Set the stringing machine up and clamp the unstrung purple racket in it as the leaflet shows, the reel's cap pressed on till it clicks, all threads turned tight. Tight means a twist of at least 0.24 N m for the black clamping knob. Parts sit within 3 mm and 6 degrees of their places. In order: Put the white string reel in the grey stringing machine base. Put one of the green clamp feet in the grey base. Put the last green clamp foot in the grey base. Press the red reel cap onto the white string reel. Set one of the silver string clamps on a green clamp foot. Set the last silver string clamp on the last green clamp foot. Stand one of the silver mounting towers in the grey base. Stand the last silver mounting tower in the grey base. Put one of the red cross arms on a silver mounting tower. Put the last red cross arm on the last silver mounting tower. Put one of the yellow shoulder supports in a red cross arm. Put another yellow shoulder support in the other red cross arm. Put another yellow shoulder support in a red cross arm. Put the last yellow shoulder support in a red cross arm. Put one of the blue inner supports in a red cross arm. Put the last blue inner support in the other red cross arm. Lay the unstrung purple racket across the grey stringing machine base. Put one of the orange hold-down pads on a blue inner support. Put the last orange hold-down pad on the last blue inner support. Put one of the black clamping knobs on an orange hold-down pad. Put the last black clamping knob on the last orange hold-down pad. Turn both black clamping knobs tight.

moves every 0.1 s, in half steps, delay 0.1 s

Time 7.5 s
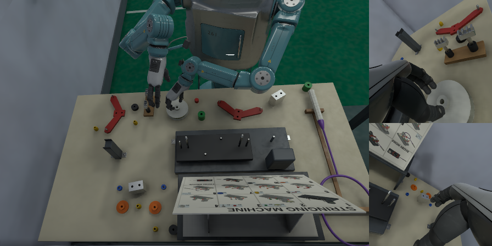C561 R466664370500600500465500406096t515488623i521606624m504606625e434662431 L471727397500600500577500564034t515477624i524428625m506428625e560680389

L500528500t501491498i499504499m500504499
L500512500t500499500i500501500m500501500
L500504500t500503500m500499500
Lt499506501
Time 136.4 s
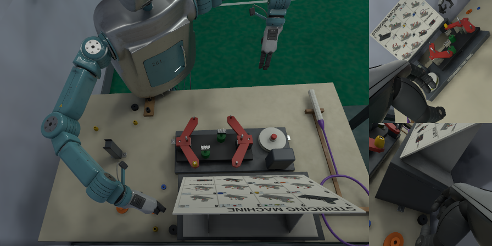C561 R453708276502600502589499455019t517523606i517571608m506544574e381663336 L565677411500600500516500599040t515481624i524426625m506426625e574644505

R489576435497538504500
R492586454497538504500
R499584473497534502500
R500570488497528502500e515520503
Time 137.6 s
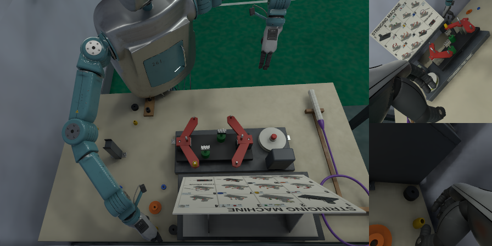C561 R451736261500600500564500423018t517524606i517570608m506544574e393672335 L565677412500600500516500599040t515481624i524426625m506426625e574644505

R499546498i500498499
R498526501i500500501
Ri500501500
Ri500501500
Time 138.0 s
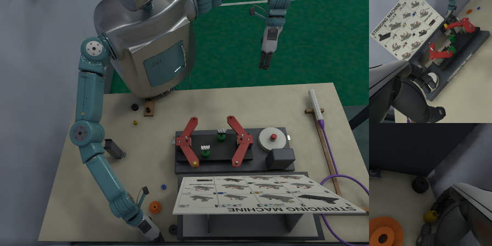C561 R450744261500600500564500423016t517525606i517568608m506544574e397676337 L565677411500600500516500599040t515481624i524426625m506426625e574644505

Rt500502500i500497500
Rt500508500i501491500
Ri500496500
Rt500503499i500499499m500500499
Rt501503498i501498498m500500497
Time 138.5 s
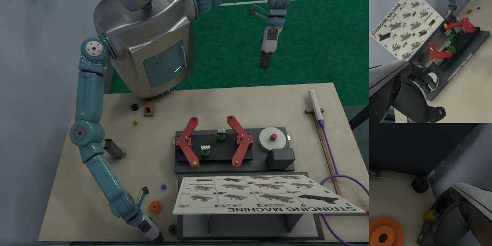C561 R450744261500600500564500423008t517531607i518563608m506544574e397676337 L565677411500600500516500599040t515481624i524426625m506426625e574644505

Rt501503498i501495498
Rm500500497
Rt500504499i500495499m500500497
Rm500500497
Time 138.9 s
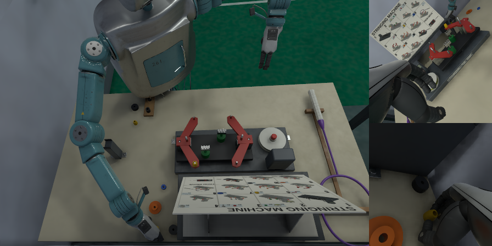C561 R450744261500600500564500423006t518532605i518562607m506544571e397676337 L565677411500600500516500599040t515481624i524426625m506426625e574644505

Rt500505499m500500497
Ri501495498m500500497
Rt500503499i501496499m500500497
R500482500t500501499i500498499m500500497
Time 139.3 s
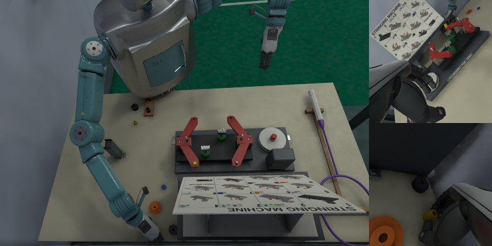C561 R450744261500600500564500423005t518532606i518562607m507544567e397676337 L565677411500600500516500599040t515481624i524426625m506426625e574644505

R502450499500496500500m500501499
R502418499500492500500
R500400500502488499500m500500501
R501394506502486499500
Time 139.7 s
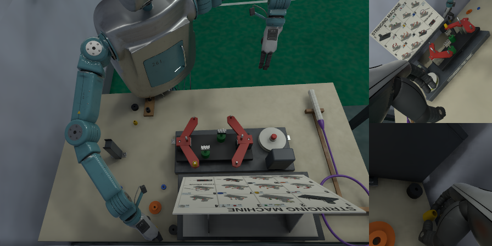C561 R451735260500600500566500425006t517532606i518562608m507545565e394672336 L565677411500600500516500599040t515481624i524426625m506426625e574644505

R506394519502484499500t500502500i500497499e469454494
R514404538502484499500t501503499i501496498e463458500
R522418559502486499500m500500499
R527436577502486499500t501505498i501495498m500501498
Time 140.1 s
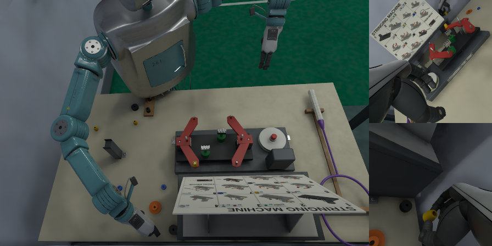C561 R452713265501600500574500433006t517532606i518562607m507544566e387664335 L565677411500600500516500599040t515481624i524426625m506426625e574644505

R531450588502486499500
R533464596502484499500m500501498
R535474600502484499500t500506498i501495498
R541480601502486499500
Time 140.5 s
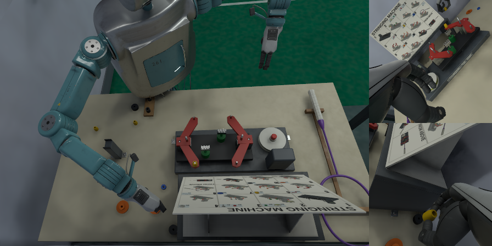C561 R458702282501600500581499441006t518532606i518562607m507545564e378660336 L565677411500600500516500599040t515481624i524426625m506426625e574644505

R548482597502486499500
R558484591502486499500e517496493
R569482583502484499500e535496485
R582480569502484499500
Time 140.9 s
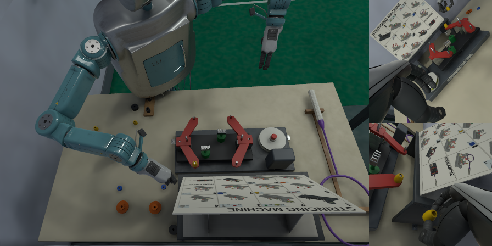C561 R468698303501600500586499449006t517532606i518562607m507545563e378660337 L565677411500600500516500599040t515481624i524426625m506426625e574644505

R591482552502486499500t501504498
R599480538502486499500i501496498
R602482523502486499500t501502499i500498499
R606482509500484500500m500499502
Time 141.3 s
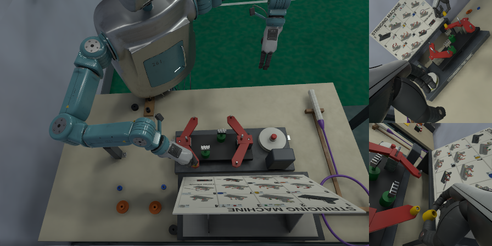C561 R486694315501600501591499459006t518532606i518562607m507545563e393660332 L565677411500600500516500599040t515481624i524426625m506426625e574644505

R607484499500484500500i500497499
R609484494499486498500t500503499
R607484490499486498500t500504499i501496499e606478514
R604492490499486498500i501495498m500500499
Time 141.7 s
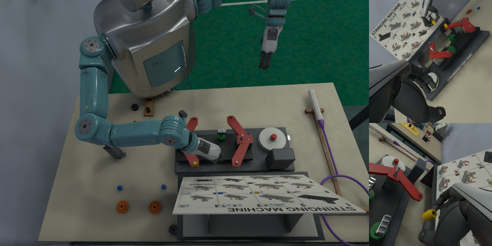C561 R509690316501600502595500469006t518532606i518562608m507544565e416659332 L565677411500600500516500599040t515481624i524426625m506426625e574644505

R600508490498486497500t501505498
R578532493498488497500m500501498
R544550493499490498500t501506498i501495498
R518548495499494498500t500506498
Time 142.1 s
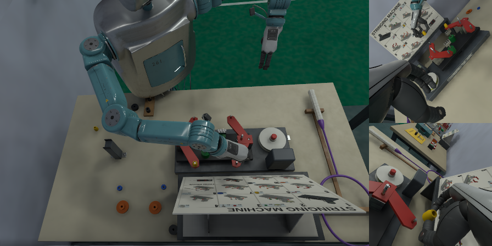C561 R529692314501600502598499479006t518532606i518562608m507545564e437656338 L565678411500600500516500599040t515481624i524426625m506426625e574644505

R505526497t500505498
Rt500503499i500497499
Rt500502499m500499502
hold
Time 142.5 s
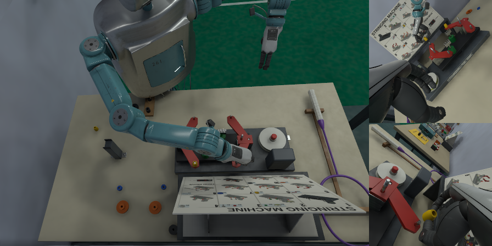C561 R531698314502600502598498482006t517532606i518562608m507545563e440659340 L565677411500600500516500599040t515481624i524426625m506426625e574644505

R499502498m500499503
R501514497
R502526499
R502530499
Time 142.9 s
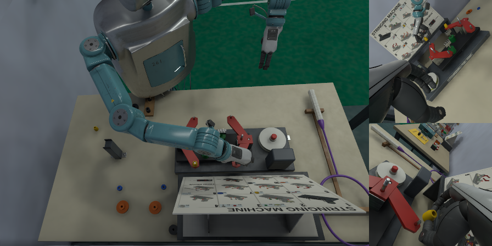C561 R531699313502600502598498482006t517532606i518562608m507544566e440659340 L565677411500600500516500599040t515481624i524426625m506426625e574644505

R500524500
R500516500
R500512500
R500512500
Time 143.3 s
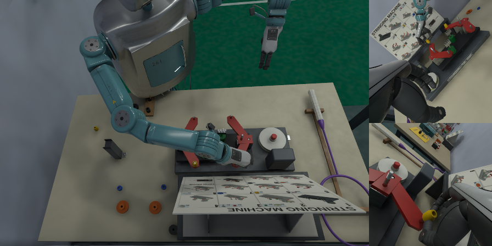C561 R531704313502600502598498482006t517532606i518562608m507544566e440662340 L565677411500600500516500599040t515481624i524426625m506426625e574644505

R500510500
R500506500
hold
hold
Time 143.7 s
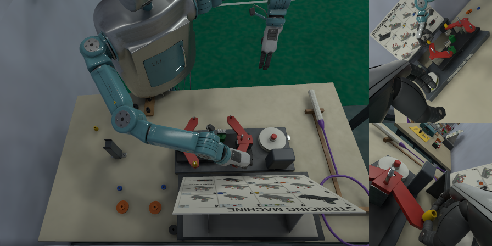C561 R532706313502600502598498482006t517532606i518562608m507544566e440663341 L565677411500600500516500599040t515481624i524426625m506426625e574644505

R500512500
R500522500i500498499
R500518500t500501500i500499500
R500506500t500499500i500501500
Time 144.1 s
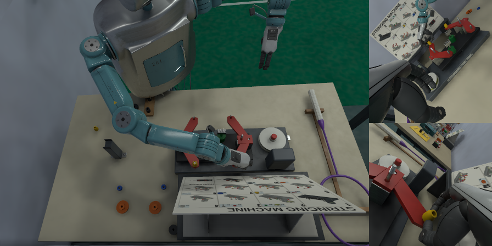C561 R531708313502600502598498482006t517532606i518562608m507544566e440664341 L565677411500600500516500599040t515481624i524426625m506426625e574644505

Rt500498500i500501500
Rt500498500i500502500
Rt500497500i500503500
Rt500496500i500504499
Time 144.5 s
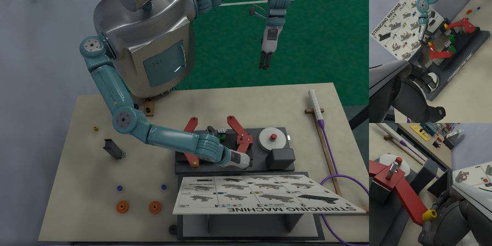C561 R531709313502600502598498482008t517530606i518563608m507544566e440664341 L565677411500600500516500599040t515481624i524426625m506426625e574644505

Rm500500504
Rm500500506
Rm500500506
Rm500500504
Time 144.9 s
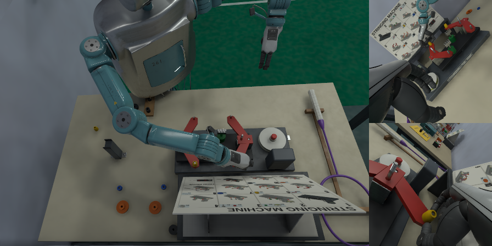C561 R531709313502600502598498482014t517526606i518567607m507544569e440664341 L565677411500600500516500599040t515481624i524426625m506426625e574644505

hold
Rm500500502
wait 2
R498466501500498500500t499497500i499504500
R492434502
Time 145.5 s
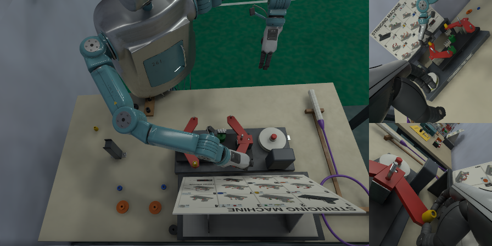C561 R531709313502600502598498482014t517526606i518567607m507544574e440664341 L565677411500600500516500599040t515481624i524426625m506426625e574644505

R465424503500496500500e460466474
R434440505500494500500
R409466505500492500500
R396494508502490499500
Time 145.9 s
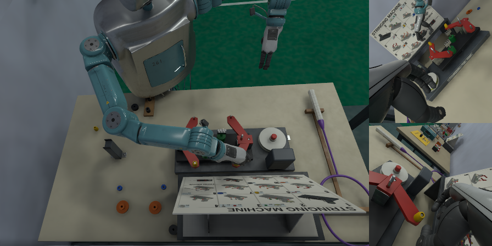C561 R525696314502600501599498485019t516523606i517571607m507544574e432659336 L565677412500600500516500599040t515481624i524426625m506426625e574644505

R392510508503490501500
R392514508501492502500
R392516508501492502500
R390518509503490501500e393506505
